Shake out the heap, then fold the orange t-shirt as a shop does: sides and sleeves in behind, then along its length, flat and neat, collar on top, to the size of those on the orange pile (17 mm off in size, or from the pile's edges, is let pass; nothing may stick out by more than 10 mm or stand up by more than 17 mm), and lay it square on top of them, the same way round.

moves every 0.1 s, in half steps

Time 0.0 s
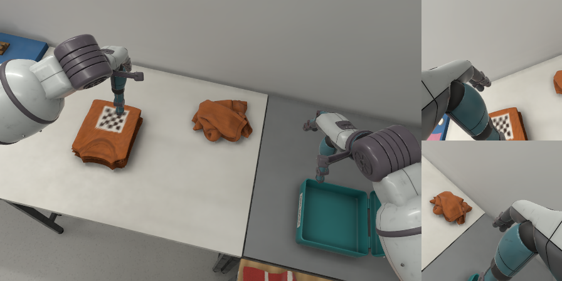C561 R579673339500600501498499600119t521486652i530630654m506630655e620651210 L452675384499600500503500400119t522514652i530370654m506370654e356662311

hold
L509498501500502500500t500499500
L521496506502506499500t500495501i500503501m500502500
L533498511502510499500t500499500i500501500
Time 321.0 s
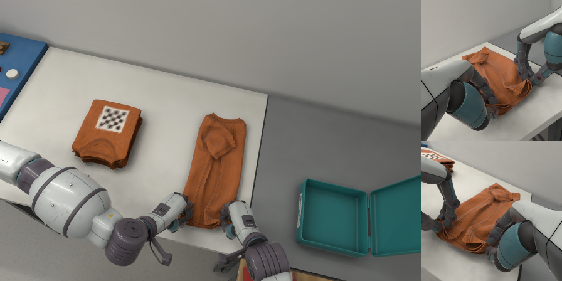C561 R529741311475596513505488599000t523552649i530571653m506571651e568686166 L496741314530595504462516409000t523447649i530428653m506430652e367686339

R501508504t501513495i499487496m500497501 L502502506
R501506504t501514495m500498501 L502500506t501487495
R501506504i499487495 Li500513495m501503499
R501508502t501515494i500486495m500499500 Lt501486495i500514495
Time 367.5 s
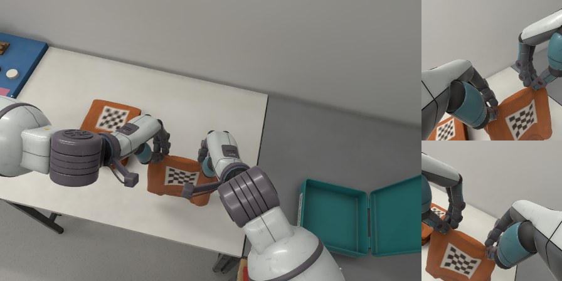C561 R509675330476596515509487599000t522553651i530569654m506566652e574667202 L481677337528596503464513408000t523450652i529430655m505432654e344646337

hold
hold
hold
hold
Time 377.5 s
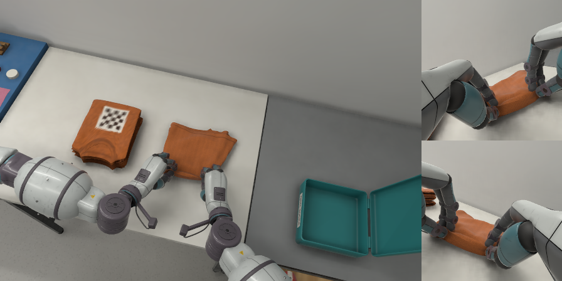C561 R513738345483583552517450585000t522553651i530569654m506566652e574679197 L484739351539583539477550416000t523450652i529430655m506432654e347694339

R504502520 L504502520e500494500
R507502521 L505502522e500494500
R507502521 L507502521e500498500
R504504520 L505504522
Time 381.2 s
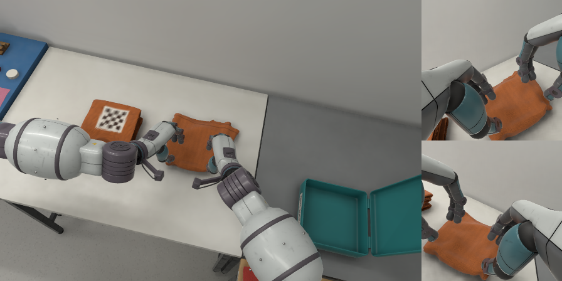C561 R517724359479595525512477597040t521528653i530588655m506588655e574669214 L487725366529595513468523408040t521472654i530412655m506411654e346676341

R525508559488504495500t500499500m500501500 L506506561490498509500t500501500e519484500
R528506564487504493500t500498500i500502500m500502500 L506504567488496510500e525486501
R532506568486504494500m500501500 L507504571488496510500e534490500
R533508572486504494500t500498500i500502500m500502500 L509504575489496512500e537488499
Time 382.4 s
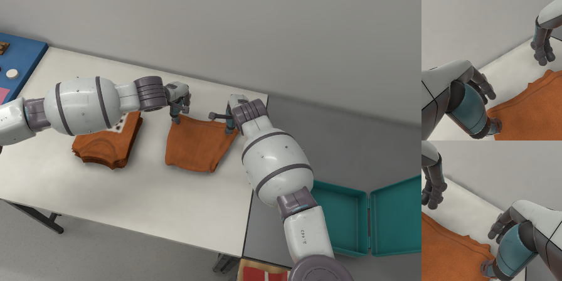C561 R533730394489599501517501598048t522524653i530592655m506592655e560657257 L490731402509599493472496404041t521473653i530411655m506411654e368674339

R504516505 L500516506
R501522502 L501522502
R499524503e501516504 L501522504
R499524503 L501524502
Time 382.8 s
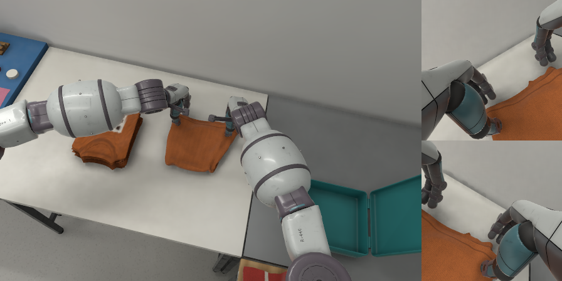C561 R533735395490599501517501598048t522524653i530592655m506592655e560659258 L490735403510599494472497404041t521473653i530411655m506411654e369676339

R501524502 L501524502
R501518502500500500500 L501520502
R500512500t500502500i500498500m500498500 L500514500t500498500i500502500m500501500
R499506498t500503500 L499506498t501496500
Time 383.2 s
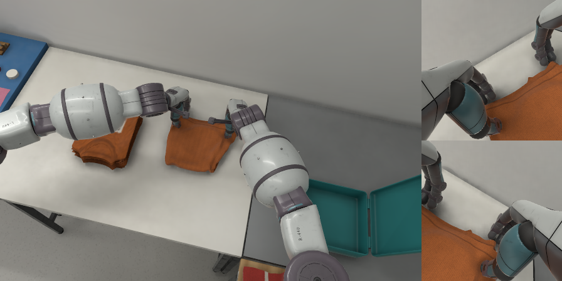C561 R533739395490599501517501598047t522524653i530591655m506591655e560660259 L490739403510599494472497404040t521472653i530412655m506412654e369678339

R498502494t500507499i500495499m500497499 L499502496t501492498i500504499m500502499
R500500492t500502500i500498500m500497500 L498498494t500497500i500502500m500502500
R500500492t500504500i500496500m500495500 L498498494t500497500i500502500m500501500
R498500494i500497500 L498498494t501490498i500507499m500503500
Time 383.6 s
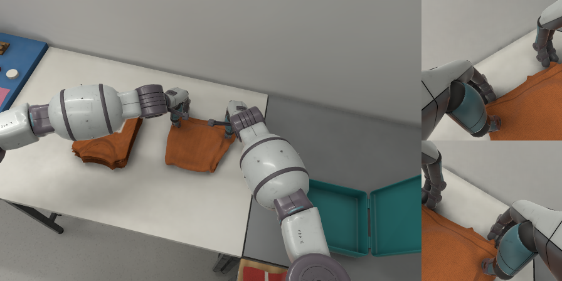C561 R533739394490599501517501598038t522529653i530587654m506587655e561660258 L490739402510599494472497404032t522467653i530415654m506414654e368678339

R498500494t500503500i500495500m500495500 L498498494t502479494i500514496m500507498
R500500494t500503500i500496500m500495500 L499498496t502477493i499515496m500509498
R500498494t500503500i500496500m500495500 L499498496i499511497m500507498
R500498494t500503500i500496500m500495500 L498500494t500491497i500507499m500505499
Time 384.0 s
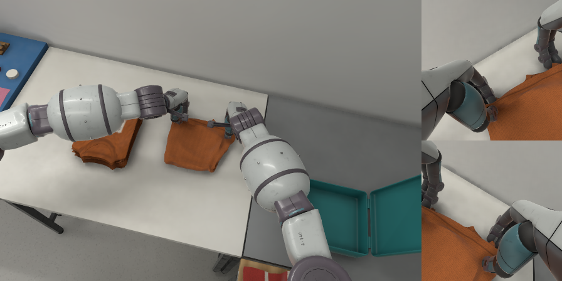C561 R533738393490599501517501598030t522532653i530583654m506582655e561660256 L489738401510599494472497404003t523448648i529427651m506422652e368678339

R500500494t499505500i500496500m500495500 L498500494t500492497i500507498m500504499
R498500494i500496500m500495500 L498498494t501491497i500508498m500504500
R498500494t500504500i500496500m500495500 L498498494t501490497i500509498m500504500
R500500492t500504500i500496500m500495500 L498498494t501489497
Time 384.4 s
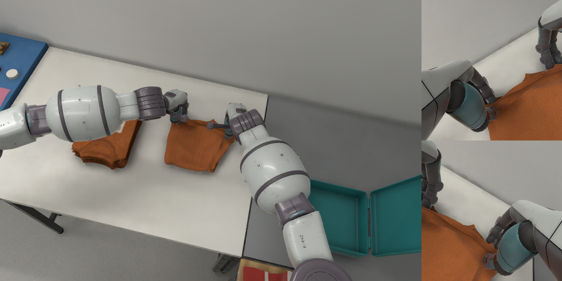C561 R533738391490599501518501598018t521538653i530577655m506575655e562660255 L489738400510599494472497404001t523448649i530428653m506426652e367678340

R500500492t500504500i500495500m500495500 L498500494t501488496i500511497m500504499
R498500494t500504500i500495500m500495500 L498498494t501487495i499512496m500505499e498490501
R498500494t500504500i500495500m500494500 L498498494t501486495
Rt500504500i500495500m500494500
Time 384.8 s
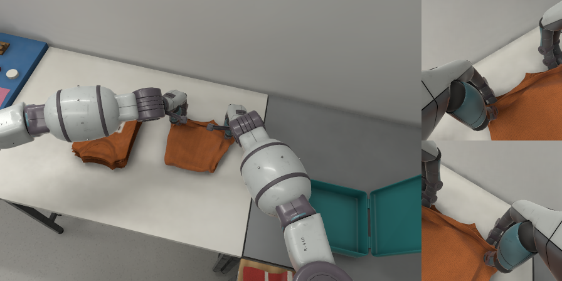C561 R533738390490599501517501598008t522542653i530572655m506568655e562660254 L488738399510599494472497404000t523447650i529428653m506428652e366677340

R499500498t500504500i500495500m500494500 Li500513496m501504499
Rt500505500i500494500m500494500 Lt501485494i500514495
Rt500505500i500494500m500494500
Rt500506500i500492499m500496499 Lt501484494i500514495m500504498
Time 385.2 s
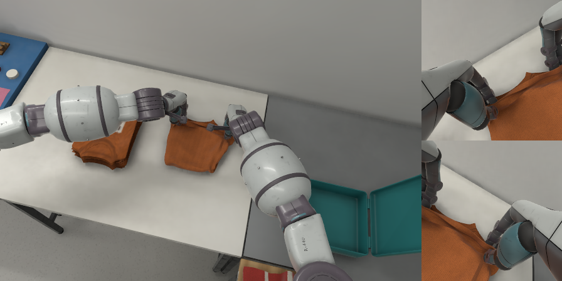C561 R532738390490599501517501598002t522543654i530568656m506563656e562660254 L488738399510599494472497404000t523448650i529428654m506429653e366677340

Rt500506498i499494498m500497498
Rt501517495i499488496m501494497 Li500515495
Rt502526491i499482493m501491496
Rt503531488i499479491m501490494 Lm500505499
Rm501490494 Lt501484493
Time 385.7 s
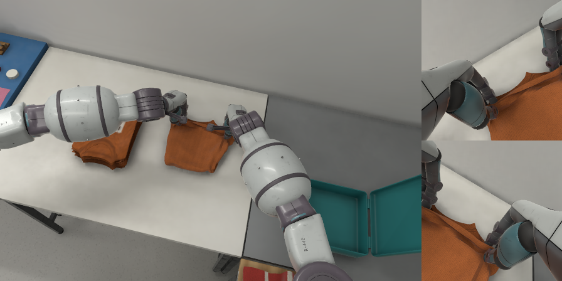C561 R532738390490599501517501598000t522543654i531565656m506562655e562660254 L488738398510599494472497404000t523447650i530428654m506429652e366677340

Lt501483493i499515494m500505498
Ri494483492 Li499516494
R499496498i494484493 L499496498
R501484496 L500484494
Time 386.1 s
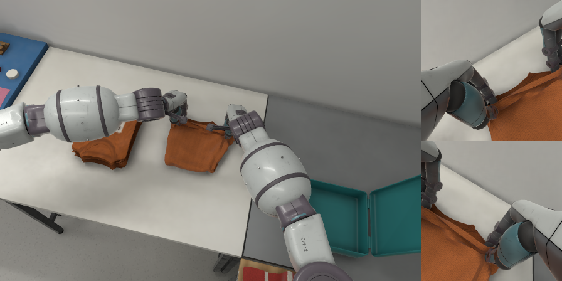C561 R532738389490599501517501598000t520545654i529564655m506561654e562660254 L488738398510599494472497404000t523448650i529428654m506430653e366677340

R500472492i500481492 L499472490
R499462490 L498466488
R498456488498500501500 L498462488
R498456488i494485493 L500458485503500501500
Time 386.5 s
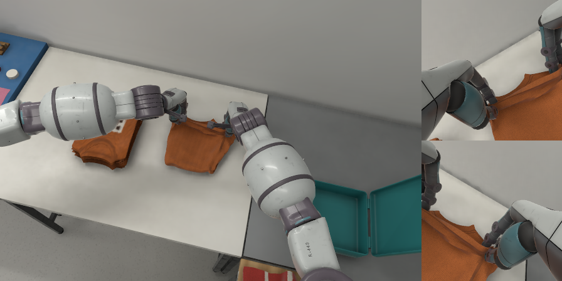C561 R532730387489599501518501598000t521545654i536561654m506561654e563657251 L488731396510599494472497404000t523448651i529428654m506431653e365674340

R498454488 L500458485e496470499
R500456485 L500458485e496472499
R499464490i496484493 L498466488e496480499
R499482496 L498484494
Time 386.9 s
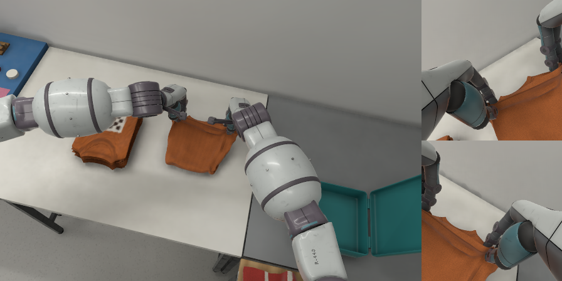C561 R532721384489599500518501598000t520545654i532563655m506561654e564654248 L488722393509599495472498404000t523448651i529428654m506431653e364668340

hold
hold
hold
hold
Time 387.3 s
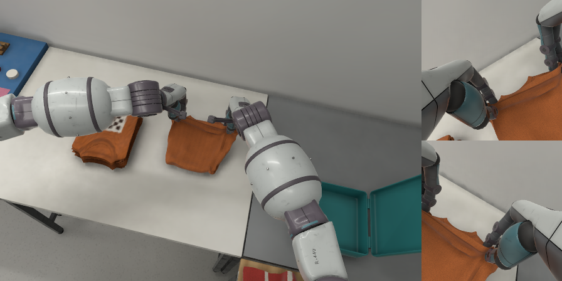C561 R532721385489599500517502598000t520545654i533563655m506561654e564654248 L488722393509599495472498404000t523448651i529428654m506431653e364668340

hold
R501498497 L502498499
L502498499
hold
